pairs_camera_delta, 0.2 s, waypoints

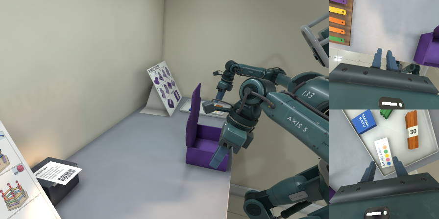R 324 -60 1304, -24 85 47, 58 -26 77, 49. L 134 135 574, -35 83 42, 33 -31 89, 15. Base. Camera 480, 5 -94 -35

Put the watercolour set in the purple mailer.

R: position x=-3 y=+23 z=+10 rotation rx=-1.3 ry=-1.0 rz=-2.4 grip=+20 | L: position x=+0 y=+1 z=+0 | base forward=+0 left=+0 turn_left=+0.0
